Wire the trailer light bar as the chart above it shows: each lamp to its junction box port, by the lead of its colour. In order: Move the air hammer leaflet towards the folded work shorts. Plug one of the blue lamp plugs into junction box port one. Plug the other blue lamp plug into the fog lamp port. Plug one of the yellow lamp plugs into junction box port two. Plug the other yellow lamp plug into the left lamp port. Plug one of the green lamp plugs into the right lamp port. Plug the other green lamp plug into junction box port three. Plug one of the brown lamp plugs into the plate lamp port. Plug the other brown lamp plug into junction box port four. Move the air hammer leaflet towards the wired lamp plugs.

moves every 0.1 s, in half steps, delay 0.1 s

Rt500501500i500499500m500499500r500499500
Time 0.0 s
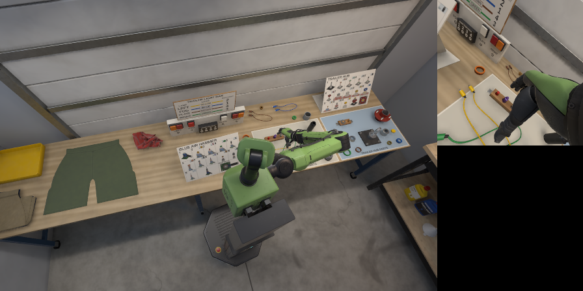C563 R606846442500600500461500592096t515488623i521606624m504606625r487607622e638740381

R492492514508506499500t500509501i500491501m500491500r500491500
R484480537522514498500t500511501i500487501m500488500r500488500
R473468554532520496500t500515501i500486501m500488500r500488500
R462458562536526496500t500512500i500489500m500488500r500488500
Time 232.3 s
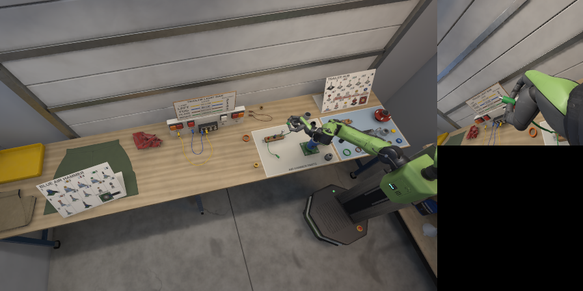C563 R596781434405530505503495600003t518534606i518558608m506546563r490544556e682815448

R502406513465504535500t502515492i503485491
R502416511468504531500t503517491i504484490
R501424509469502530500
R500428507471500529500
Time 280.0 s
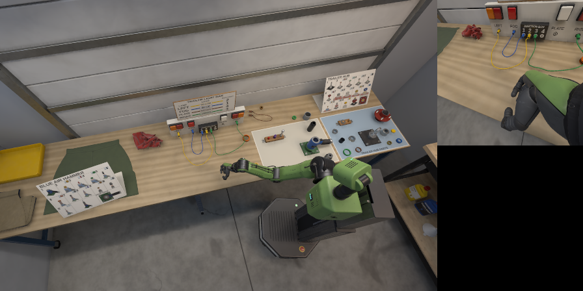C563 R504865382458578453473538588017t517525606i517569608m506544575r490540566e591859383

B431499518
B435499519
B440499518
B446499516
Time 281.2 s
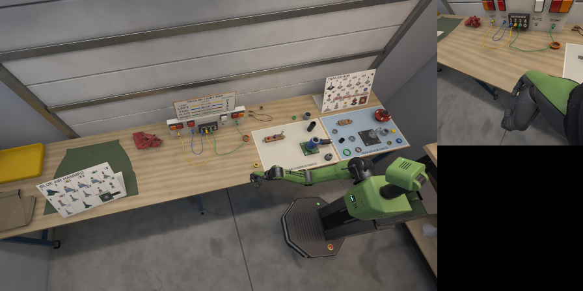C563 R551865368462578449464538585017t517525606i517569608m506544575r490540566e641859377

B521499468
R499500502 B528499456
R499502502 B534498447
R499502502 B540498439
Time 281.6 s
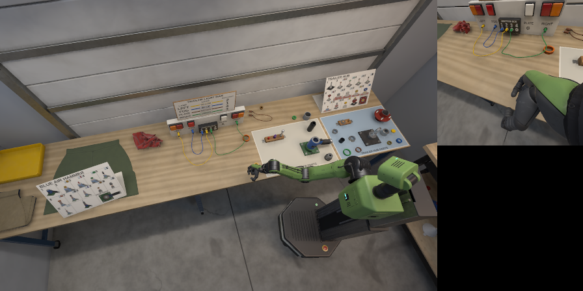C563 R546865384457578454473538588017t517525606i517569608m506544575r490540566e637859382

B545497431
B548497425
B550496421
B552496421
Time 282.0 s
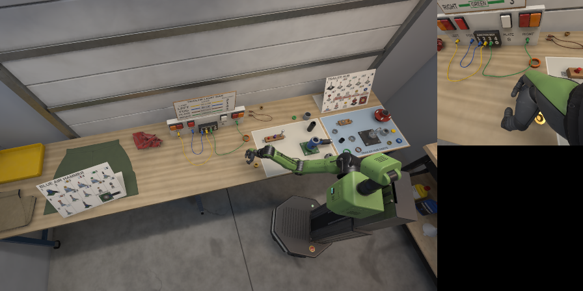C563 R542865417449578464492538592017t517525606i517569608m506544575r490540566e631859395

B552496420
B551496422
R502500502 B548496425
B545497431
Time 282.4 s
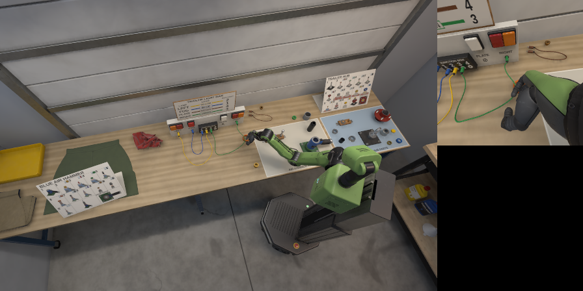C563 R546865454442578476514538591017t517525606i517569608m506544575r490540566e628859412

B541497439
R500498498 B536498446
B529498456
B521499467
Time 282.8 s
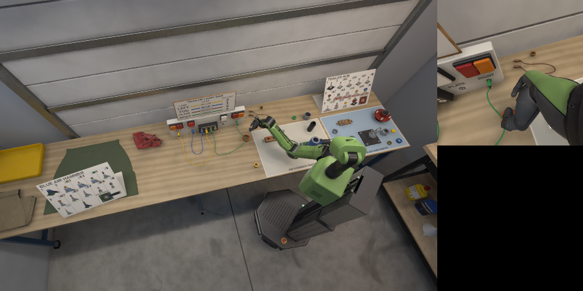C563 R555866481438578487530538588017t517525606i517569608m506544575r490540566e628859426

B514499478
R502498498 B507499489
R500498498
hold
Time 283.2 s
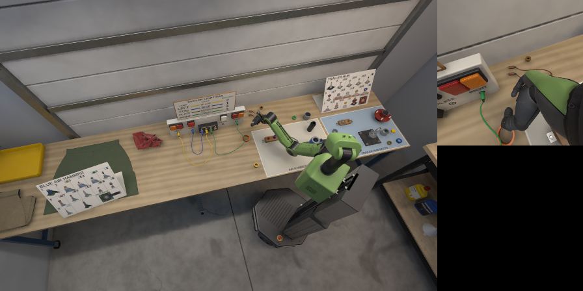C563 R558865489438578490534538586017t517525606i517569608m506544575r490540566e628859431

hold
R500500500
hold
hold
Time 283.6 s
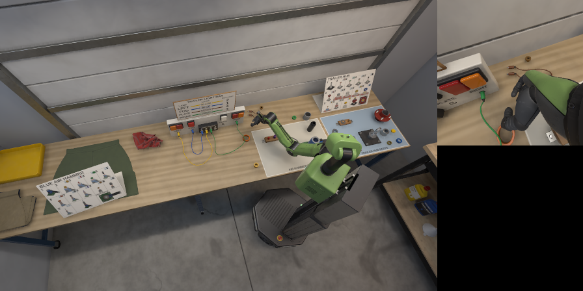C563 R558865488438578490534538586017t517525606i517569608m506544575r490540566e628859431

hold
R497508521506496499500 B500500500
R494518543514490498500
R494528561520488497500
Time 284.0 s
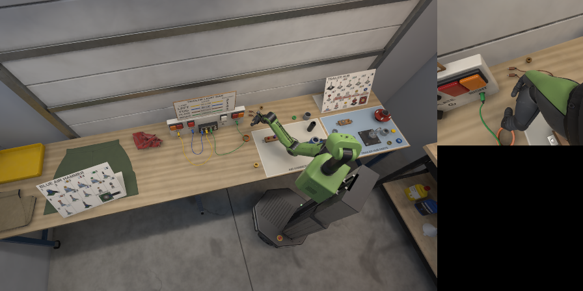C563 R558866490438578491534537587017t517525606i517569608m506544575r490540566e628859432

R497532569524486497500
R502534576527484494500
R506536580529482494500
R514536577529484494500
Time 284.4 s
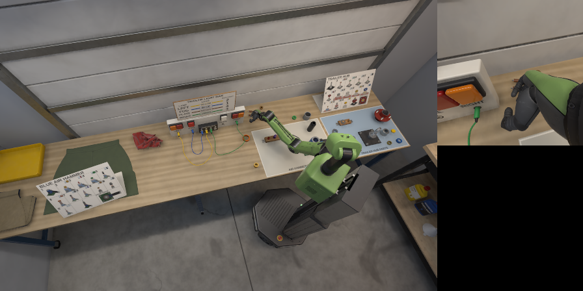C563 R557873506442581498523519595017t517525606i517569608m506544575r490540566e631857436

R517532570526486495500
R520526560524488495500
R519522550520490495500
R517518540516492496500
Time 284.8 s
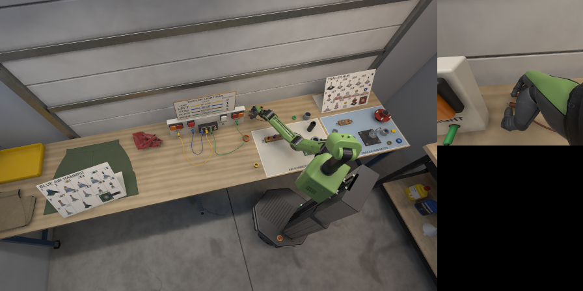C563 R560880520445583508514500599017t517525606i517569608m506544575r490540566e635856440

R514512532514494496500
R511506519
hold
hold
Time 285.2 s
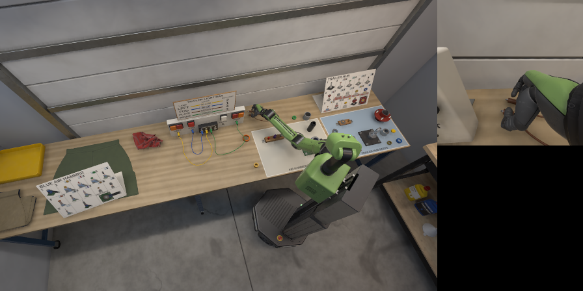C563 R562882526447584512510493599017t517525606i517569608m506544575r490540566e637855442

hold
hold
R502504516500500498500
R502510530499500496500
R501514536499500494500
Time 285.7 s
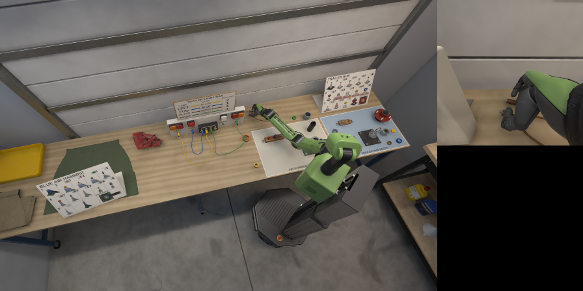C563 R563883528448584512511492599017t517525606i517569608m506544575r490540566e636854443

R503520536499500492500
R504522532497502492500
R505526526495502493500
R504528518493502493500
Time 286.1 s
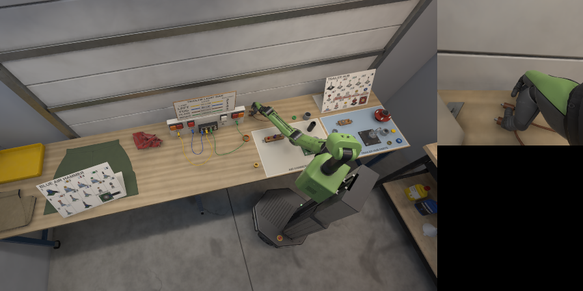C563 R563888535452587511511494599017t517525606i517569608m506544575r490540566e632849447

R504530512
R501530506496500499500
R501528504
R500524502
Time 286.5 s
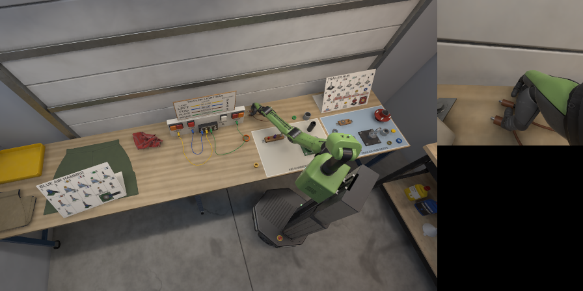C563 R564894537454589508511497599017t517525606i517569608m506544575r490540566e628845449

R504526497
R504526497498500498500t499505500i500495500
Ri501495500
R508524501t498504501i500495500
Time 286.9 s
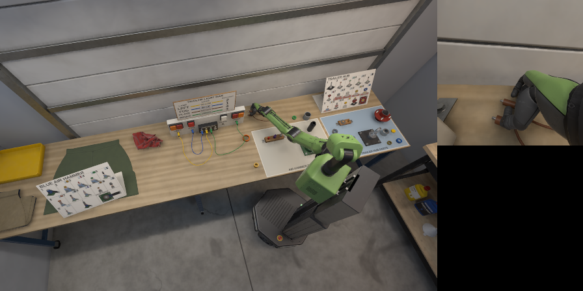C563 R563894537454588507511497599015t519526605i517568608m506544575r490540566e626843450

Ri501495500
Rt498502501i501495500
Rt498503501i501495500
Rt498503501i500495500
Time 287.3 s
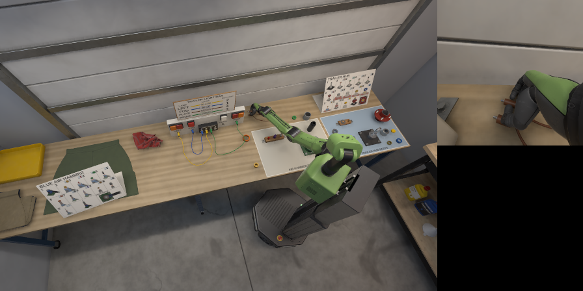C563 R562895537454588507511498599008t519530606i518561608m506544574r490540566e626843450

Rt498504501i500495500
Rt498503501i500495500
Rt498500501i500499500
Rt498501500i501497498m500500499
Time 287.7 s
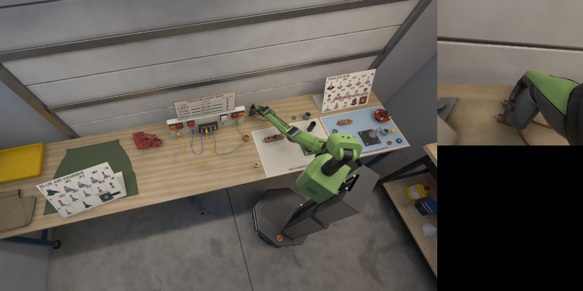C563 R562895537454588507511498599003t520533606i518558609m506544574r490540566e626843450

Rt498502499i501495497m500500497r500501498
Rt498503498i501494496r500500497
Rt498503498m500500497r500500497
Rt498504498m500500497r500500497
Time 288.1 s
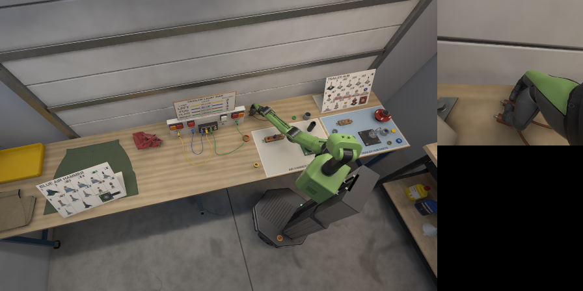C563 R562895537454588507511498599003t520533606i518558609m506544572r490541564e626843450

Ri502492496m500500497r500500497
hold
Rt499502499i501496498
Rt499500500i499500500m500500502r500500502
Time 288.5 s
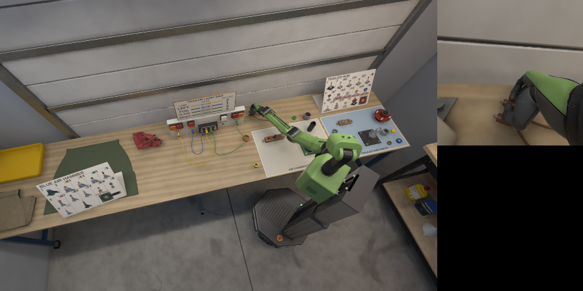C563 R563895537454588507511498599002t521534606i519558609m507544569r490540560e626843450

Rt499498500i499502500m500500502
Rt499496502i499503500
Rt499495502i499504500
Rt497491501i499509500m500500501r500500501
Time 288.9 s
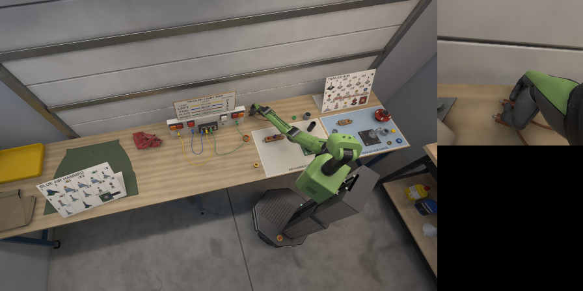C563 R563895537454588507511498599005t522532606i518560609m507544570r490540562e626843450

Rt495491500i499508499m500500502r500500502
Rt494490501r500500503
Rt493493501m500500503
R510522499t493495502
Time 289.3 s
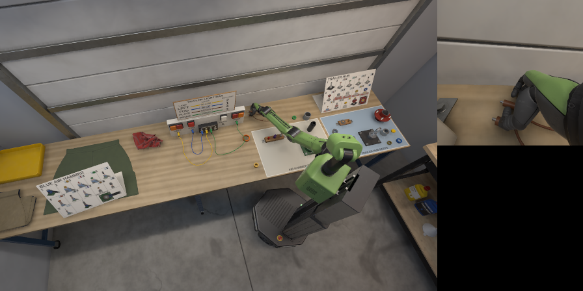C563 R562895537454588507511498599019t520522605i517569608m507544572r490540565e626843450

R514516500502500500500t493497501r500500501
R516502500506498501500t493498501
R518488502510498503500t493499500
R521472503513498504500
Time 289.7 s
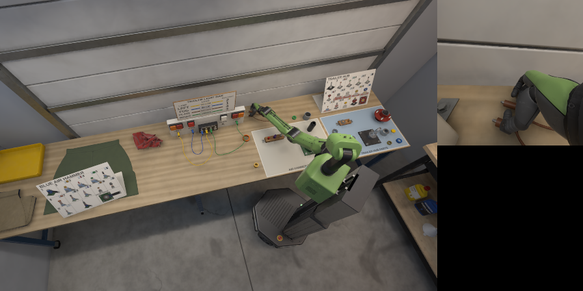C563 R563894537453588509511496599021t516520606i517569608m507544574r490540566e627844450

R524462501513500504500t498501501
R532464496512500500500t504505500
R538480495510500499500t505505500
R540492495507500495500
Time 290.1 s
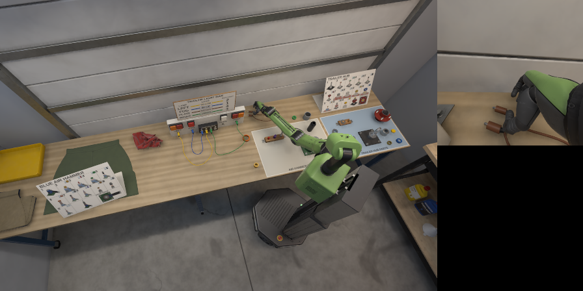C563 R567888537452586515511489599020t513521607i517569608m507544574r490540566e635850447

R532498498
R516500498
hold
R500500500500500500500
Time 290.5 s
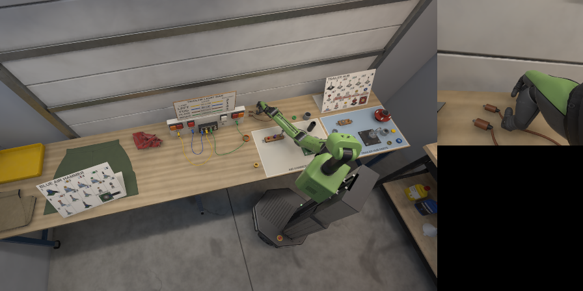C563 R574887536454587518511485598017t517525606i517569608m507544574r490540566e641852446

hold
hold
R484494502496500501500
R467490506492502501500
R459492507490502501500
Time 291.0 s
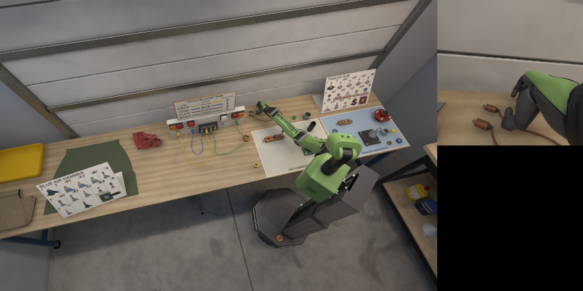C563 R573886536454587517511486598016t517525606i517569608m507544574r490540566e640852447

R461502507490502501500
R473514506492502501500
R482524504494500501500
R490530501496500501500
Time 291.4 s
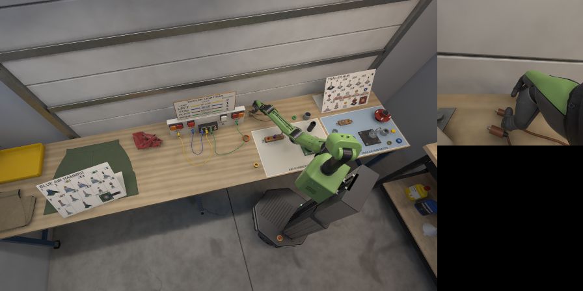C563 R565887538453587512512493599016t517525606i517569608m507544574r490540566e631847449

R496528501496500501500
R500526500
R500522502
R501516508
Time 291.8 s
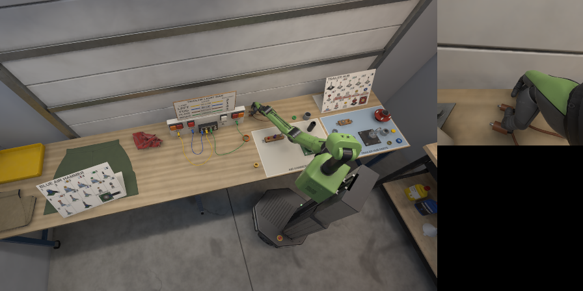C563 R564893538453588509512496599016t517525606i517569608m507544574r490540566e628845450

R502510516
R504514516
R506516511
R505520507
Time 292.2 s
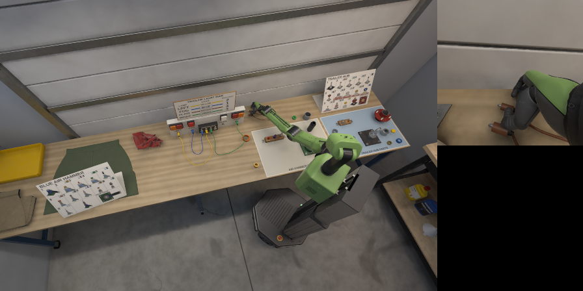C563 R563894541452587510512496599016t518525606i517569608m507544574r490540566e626841452

R507520505500500500500t499497501i501496500
Ri501495500
R506504503i500495500
R504504501i500495500
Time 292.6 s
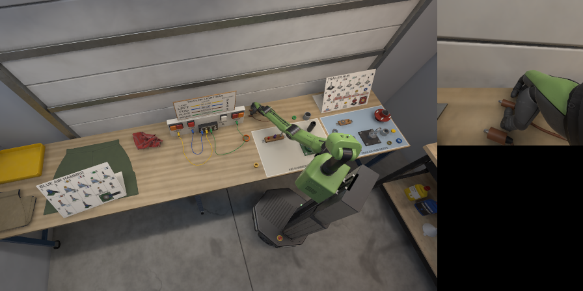C563 R564897542452587509512496599016t518524606i518566608m507544574r490540566e624839453

Ri500495500
Ri501495500
Ri501495500
Ri501495500
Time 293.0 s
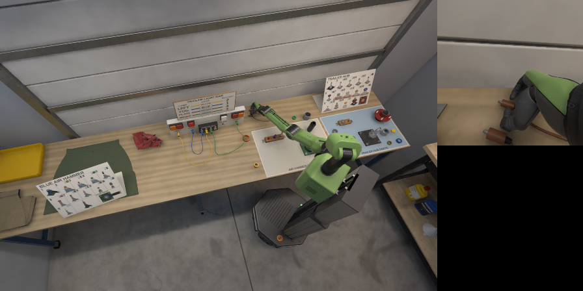C563 R564897542452587510512496599013t518524606i518560608m507544574r490540566e624839453

Ri500495500
Ri500495500
Rt499501500i500499500
Rt499504499i501498498m500500499r500500499
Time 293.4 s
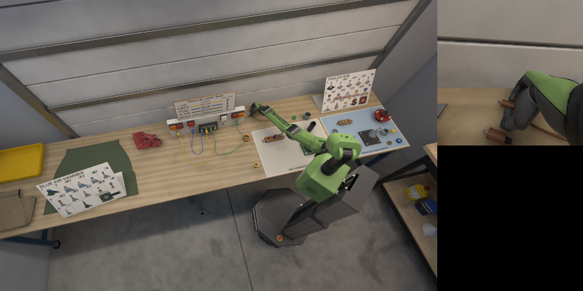C563 R564897542452587510512496599011t518524606i519554608m507544574r490540566e624839453

Rt499507499i501496497m500500497r500500497
Rt499507499i501495497
Rt499505499i501494498m500500497r500500497
Rt499504499i501493497m500500497r500500497
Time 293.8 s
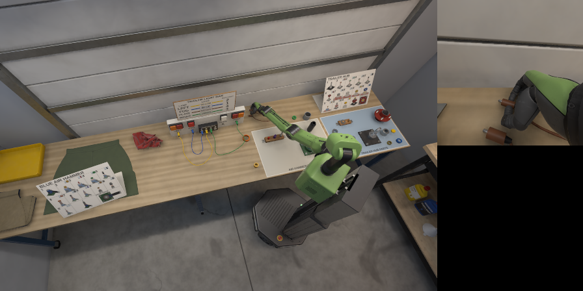C563 R564897542452587510512496599005t518528606i519553607m507544572r490540564e624839453

Rt499503498m500500497
Rm500500497r500500497
Rm500500497r500501497
R502502500t500505497i502490494m500500497
